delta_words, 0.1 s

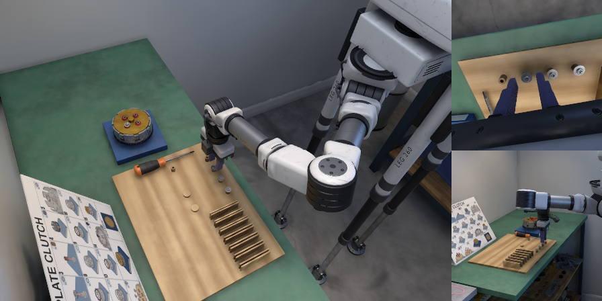R 29 876 651, 0 100 0, 55 0 -83, 32. Base. Camera 933, 5 78 62, 100 -7 0

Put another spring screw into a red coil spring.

R down 5 tipaway 0 B500500500
